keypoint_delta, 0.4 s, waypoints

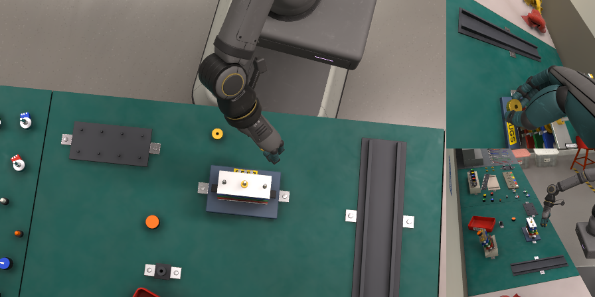R 67 1252 273, 0 100 0, 65 0 -76, 17, tips 13 25 105, 18 55 105, 3 53 106. Base. Camera 1344, -1 98 21, 100 1 0

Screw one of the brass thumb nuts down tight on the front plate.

R490442424512500490488500511t501510497i499494498m501495498
